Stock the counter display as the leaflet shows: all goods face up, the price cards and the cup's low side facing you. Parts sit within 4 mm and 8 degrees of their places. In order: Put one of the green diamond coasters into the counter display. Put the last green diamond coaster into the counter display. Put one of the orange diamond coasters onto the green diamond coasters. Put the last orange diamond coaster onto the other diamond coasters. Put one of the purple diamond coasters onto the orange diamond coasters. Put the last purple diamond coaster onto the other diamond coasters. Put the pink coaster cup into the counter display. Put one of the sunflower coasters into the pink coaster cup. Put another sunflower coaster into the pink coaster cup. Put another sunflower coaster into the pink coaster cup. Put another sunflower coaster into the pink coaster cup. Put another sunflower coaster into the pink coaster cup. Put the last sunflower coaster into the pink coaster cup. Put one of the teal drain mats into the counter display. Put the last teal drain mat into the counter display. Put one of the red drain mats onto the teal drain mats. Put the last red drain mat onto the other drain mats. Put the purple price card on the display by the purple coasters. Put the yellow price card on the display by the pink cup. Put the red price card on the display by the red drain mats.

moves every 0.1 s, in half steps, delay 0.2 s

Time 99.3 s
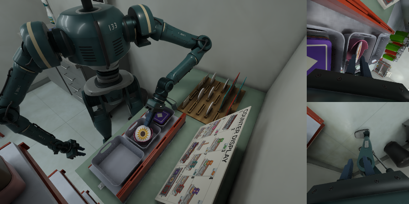C545 R373739370532591525456491589030e340616354 L487650363455571445457429444014e561588447

L504470505
L500492500
hold
hold
L517498506500510496510
L537496514502520489500
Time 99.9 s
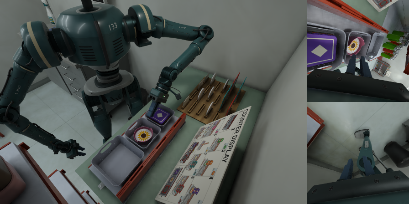C545 R373739371532591525456491589030e340616354 L489642365455571445457429444014e562582450

L554494518503528484500
L559494521502532482500
L563494521501534480500
L562494524503536480500
L562494524503536480500
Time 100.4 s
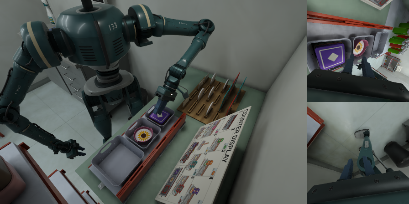C545 R373739370532591525456491589030e340616354 L501640369454577456438437454024e563574457

L564492523501534480500
L564492523501534480500
L566492522503534480500
L566494522503534480500
L566494522503534480500
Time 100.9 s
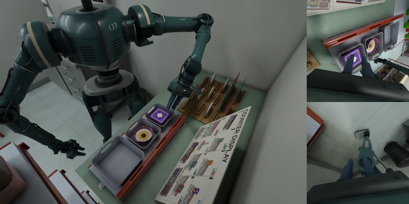C545 R373739370532591525456491589030e340616354 L518638375457586471416450477024e562570462

L566494522503534480500
L566494522503534480500
L568492521503534480500
L568492521503534480500
L568494521503534480500
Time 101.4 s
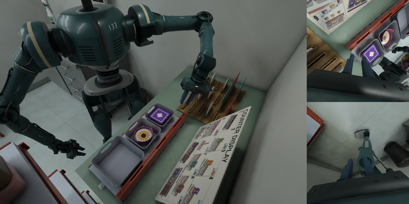C545 R373739370532591525456491589030e340616354 L536637381467593485406467504024e562569463

L567494520501534480500
L569492519501534480500
L568492521503534480500
L568492521503534480500
L567492520503532480500
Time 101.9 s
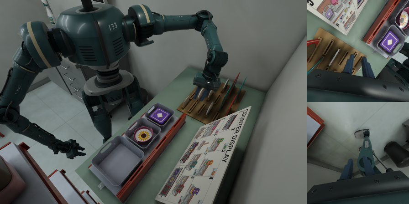C545 R373739370532591525456491589030e340616354 L554635387481598495407484534024e561568465

L567492518503532480500
L562496517502530482500
L545514511501522487500
L524530508502512493500e502498499
L510526503e502498499
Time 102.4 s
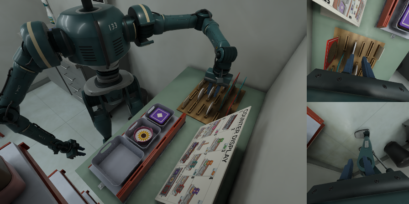C545 R373739370532591525456491589030e340616354 L571633391498600500419498559024e561567466

L504508500499502498500e502496499
L500500500
hold
L498504501
L500524500
